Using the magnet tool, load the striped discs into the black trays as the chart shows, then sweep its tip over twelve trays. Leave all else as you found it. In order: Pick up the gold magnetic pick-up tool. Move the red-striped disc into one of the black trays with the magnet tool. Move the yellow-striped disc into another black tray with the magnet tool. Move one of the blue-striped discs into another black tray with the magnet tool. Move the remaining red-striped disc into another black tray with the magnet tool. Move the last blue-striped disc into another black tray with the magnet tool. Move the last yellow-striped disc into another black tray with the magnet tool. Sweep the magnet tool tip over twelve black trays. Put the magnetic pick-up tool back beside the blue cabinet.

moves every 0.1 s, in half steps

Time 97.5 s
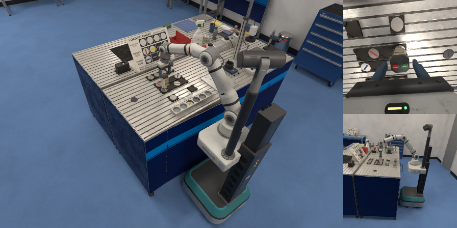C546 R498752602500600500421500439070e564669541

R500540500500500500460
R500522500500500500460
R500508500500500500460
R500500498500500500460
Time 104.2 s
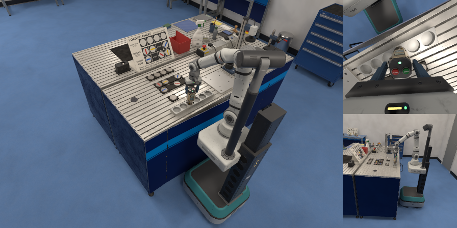C546 R548757560500600500404500473065e603646506

hold
R500500500500500500460
R500500500500500500460
R500498500500500500490
R500488500500500500490
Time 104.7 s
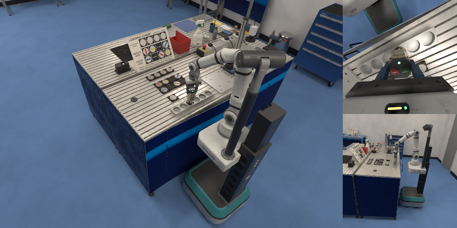C546 R548757560500600500404500474054e603646506

R500474500500500500490
R499450506500498502500
R498434516502494502500
R494438542502484502500
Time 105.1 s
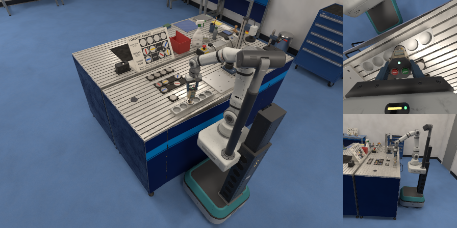C546 R548751561500600500404500473054e605646504

R489458569502474500500
R482480601500464500500
R480494623500456500500
R479498635502450500500
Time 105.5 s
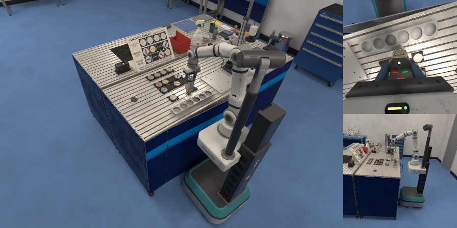C546 R545745581500600499414500449054e598648515

R479498639502448500500
R479496639502448500500
R479498639502448502500
R481498635502450502500
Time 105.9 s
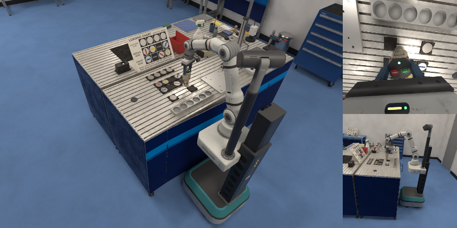C546 R540746610500600499439499421054e588656536

R482496625502452500500
R484496601504462500500
R487498573502472500500
R494502538502484500500
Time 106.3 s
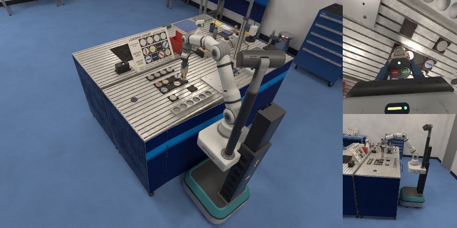C546 R537747631500600499463500407054e581667552

R496510516502492500500
R500516502
R500516498
R500512498
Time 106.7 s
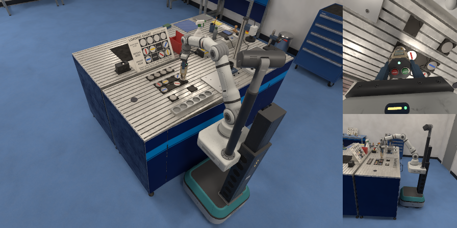C546 R537751634500600500466500406054e580669554

R500504498
hold
hold
R502492498
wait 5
R502490496
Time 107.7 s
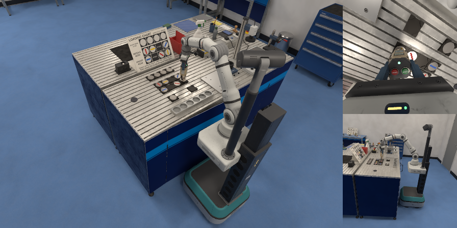C546 R537753634500600500466500406054e580670555

hold
hold
hold
R500498498
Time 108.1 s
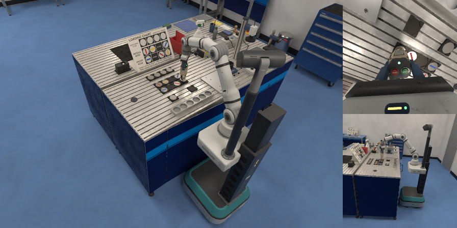C546 R537753634500600500466500406054e580669555

R500504496
R500508496
R502506496
R502504498
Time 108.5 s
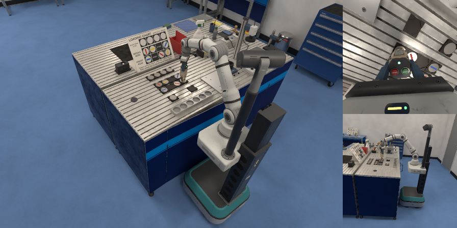C546 R537756633500600500466500406054e580670555

R502504498
hold
R500496498
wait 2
R500492498
hold
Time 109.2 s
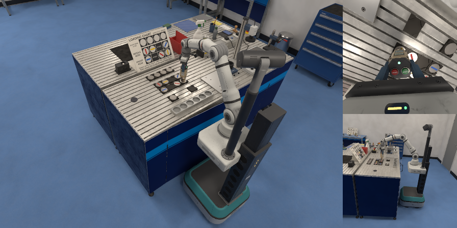C546 R537757633500600500466501406054e580670555

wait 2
R502500498500500500516
hold
R502498500
hold
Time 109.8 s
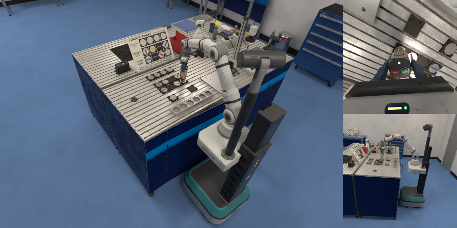C546 R537756633500600501466501406067e580670555

hold
hold
R500490498
R498466498500500502500
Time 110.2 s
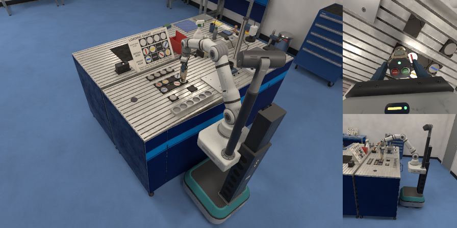C546 R537756633501600500466500406070e580670555

R496446496
R495444485
R490460475
R489484469
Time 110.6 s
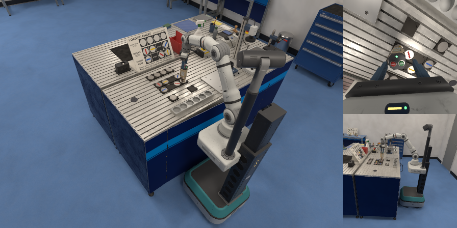C546 R536746630500600501466500406070e581667551

R491506471
R494520483
R499522494
hold
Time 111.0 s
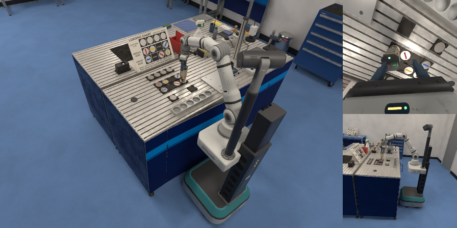C546 R535749627500600501466500406070e581665549

R502498502
R502484504
R505478513500500500522
R510486525500500502500
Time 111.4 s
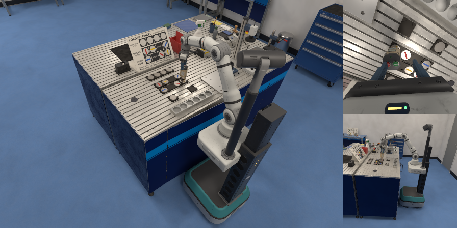C546 R535746628500600501466501406070e581666549

R515500534501500508500
R515512534506500517500
R514518521511500529500
R511524507514500540500
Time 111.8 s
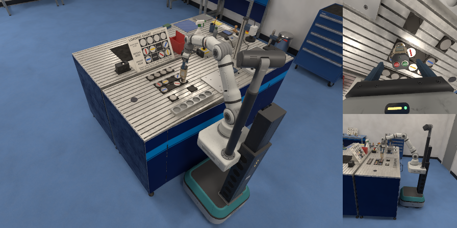C546 R538748634488599504466500406091e585665551

R510530499516500548500
R510532497517500552500
R510528497517502552500
R512524497516502544500
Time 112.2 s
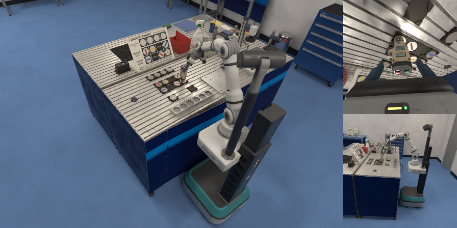C546 R540755633455588515466499406091e594660547

R510518499513500533500
R506512499510500523500
R502506500505500513500
hold
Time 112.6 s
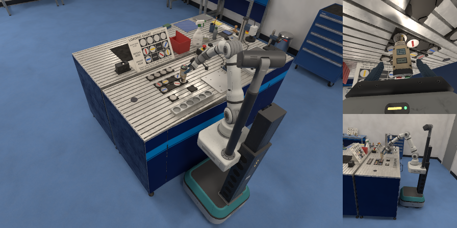C546 R541758633440577522466500406091e597659547

R500500500500500502500
hold
hold
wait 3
R498500500
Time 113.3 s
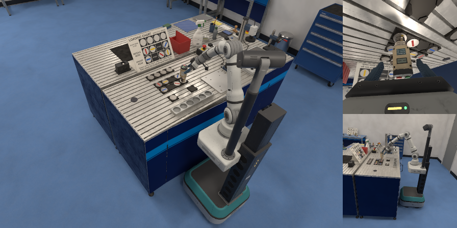C546 R541758633439576522466500406091e598660547

hold
hold
hold
R496508502
R488516503
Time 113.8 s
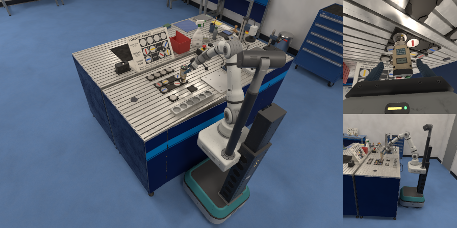C546 R541758633439576522466500406091e597660547

R477528506
R471536507
R475532506500498500500
R482522504
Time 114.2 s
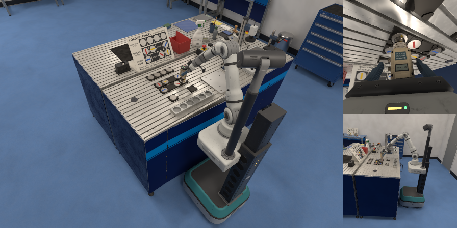C546 R536765634439577521467499406091e594663552

R492508501502500500500
hold
hold
R500500500500500500460
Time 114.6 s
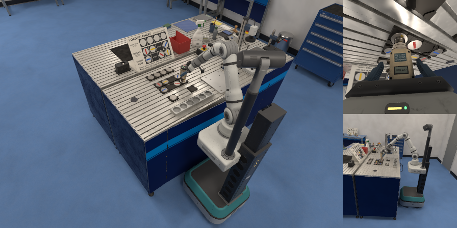C546 R535766635439576522467500406091e593664552

R500500500500500500460
R500500500500500500460
R500500500500500500460
R500500500500500500460
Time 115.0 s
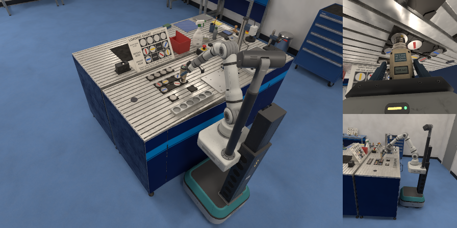C546 R534766635439576522467500406070e593664553

R500500500500500500460
R500500498500500500490
R500500498500500500490
R500498498498500500490
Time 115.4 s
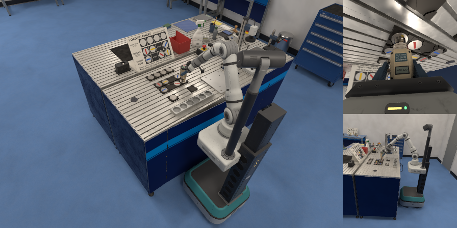C546 R535766635439576522467501406064e593664552

R500490498
R500482498
R500478500
R502480500
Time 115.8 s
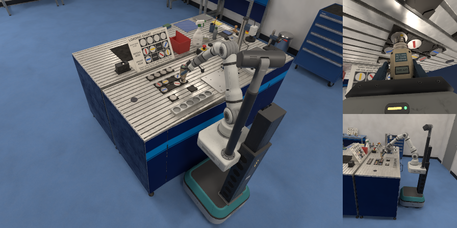C546 R534765635440577521467500406064e593663552

hold
R504486498
hold
R502490498
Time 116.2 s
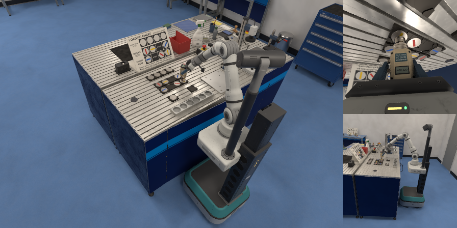C546 R535763635440577521467500406064e594663551

R500494498
R491494491
R480492480
R461492464502498502500
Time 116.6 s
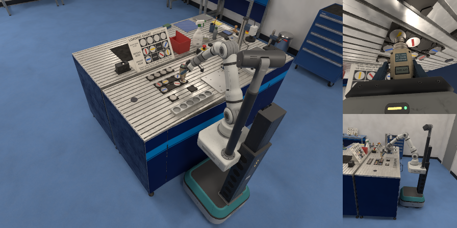C546 R532763633440577521466500406064e593662550

R444494450
R435494442500498502500
R431494439
R431492439500498502500
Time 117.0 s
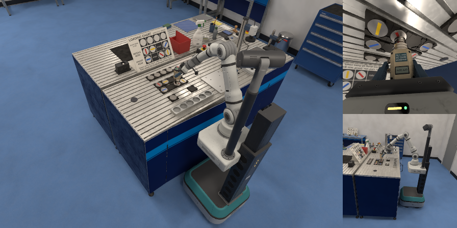C546 R519763623439576521467500405064e588661545

R429492439500498502500
R430492437500498504500
R430494437
R433492441500498502500
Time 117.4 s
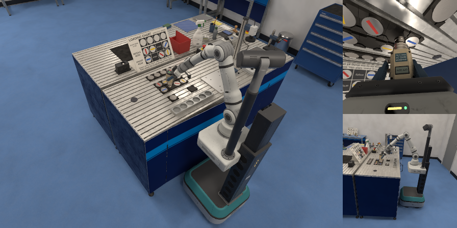C546 R506763612438575521468500405064e582660539

R435492448
R441492470500498502500
R448494499
R450494535
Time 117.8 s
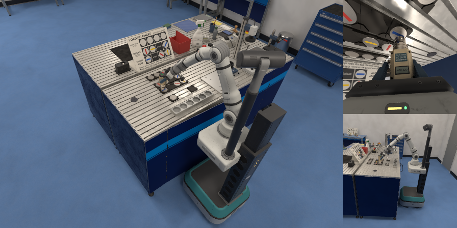C546 R491763604437575520469500405064e576661538

R454494560
R465492567500500502500
R484492563
R517490558
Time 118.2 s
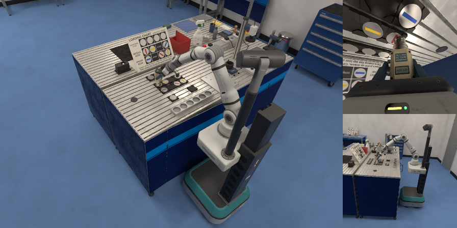C546 R483763617437575519470499405064e570668546

R545492555
R567492557
R573492555
R575492555
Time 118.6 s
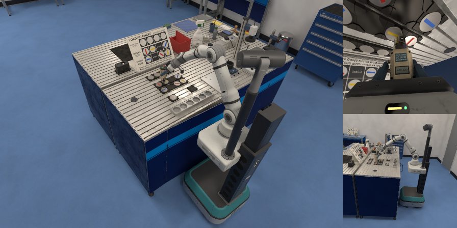C546 R494763629437575519470499405064e575669552

R575494555
R577494558
R577494556
R575492555
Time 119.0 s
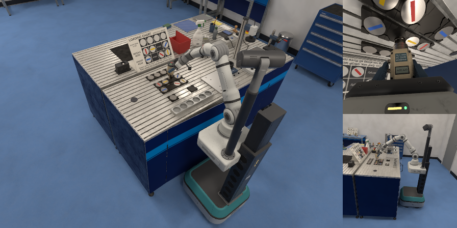C546 R510763641437575519470499405064e582671557

R573492555
R563494554
R547494553
R513494555
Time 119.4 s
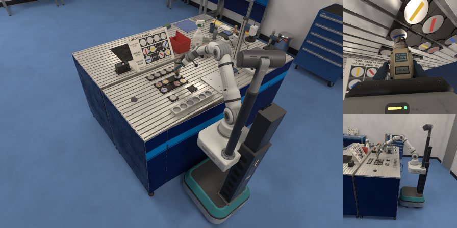C546 R523763652437575519470499405064e588674564

R480494560
R458494566
R447494569
R447492567
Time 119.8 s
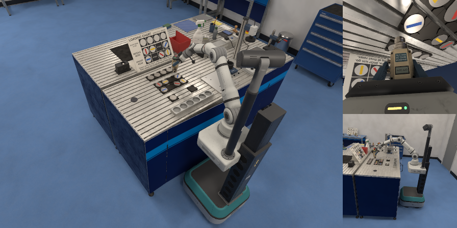C546 R517763664437575519470499405064e583686573

R448492559
R447490531
R444490501
R439488470
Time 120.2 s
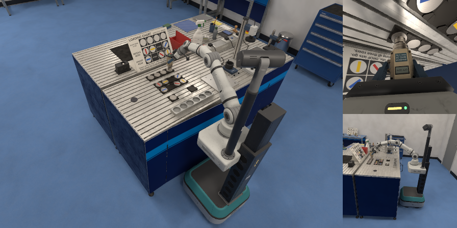C546 R505763674437575519469499405064e577698579

R433488449
R429490441
R429492439
R429494439
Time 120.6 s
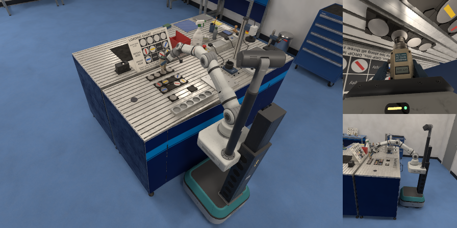C546 R489763663437575520469499405064e570694573

R429492439
R430490437
R429490439
R433492441
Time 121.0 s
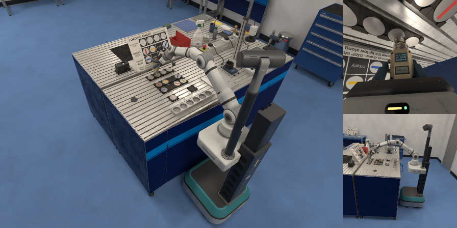C546 R476763653437575520469499405064e562692566

R439492448
R454492459
R470492473
R489492487
